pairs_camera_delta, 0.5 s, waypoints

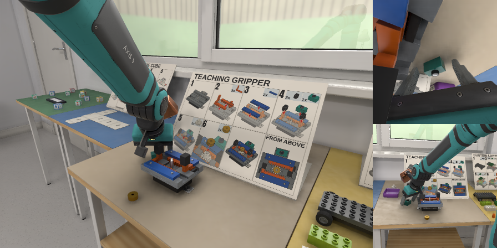R -94 95 691, 0 66 75, -100 0 0, 74. Camera 351, -1 -94 -35

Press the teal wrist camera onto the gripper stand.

position x=+0 y=-47 z=-17 rotation rx=+0.1 ry=+0.0 rz=-0.1
